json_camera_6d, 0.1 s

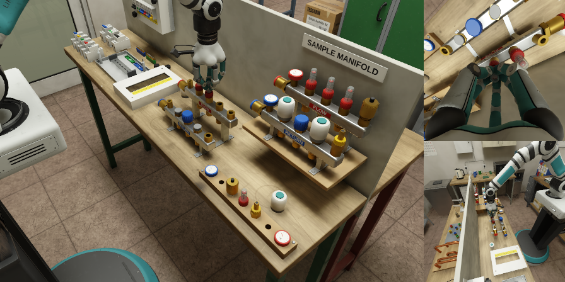R -10 -182 1060, 2 74 68, 74 -47 49, 9, tips 0 -12 146, 11 -6 145, 11 7 146, -3 12 145, -12 0 146. Base. Camera 768, -2 -74 -68
{"arm": {"position": [-0.010, -0.182, 1.060], "rotation": [-0.675, -0.489, 0.553, 0.738, -0.466, 0.489], "gripper": 0.009, "thumb": [0.000, -0.012, 0.146], "index": [0.011, -0.006, 0.145], "middle": [0.011, 0.007, 0.146], "ring": [-0.003, 0.012, 0.145], "little": [-0.012, 0.000, 0.146]}, "base": [0.000, 0.000, 0.000]}

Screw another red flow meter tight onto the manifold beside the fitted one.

{"arm": {"position": [-0.010, -0.182, 1.059], "rotation": [-0.286, -0.642, 0.711, 0.958, -0.206, 0.200], "gripper": 0.021, "thumb": [0.000, 0.011, 0.129], "index": [-0.017, 0.009, 0.120], "middle": [-0.016, -0.017, 0.117], "ring": [0.008, -0.018, 0.120], "little": [0.022, 0.000, 0.119]}, "base": [0.000, 0.000, 0.000]}
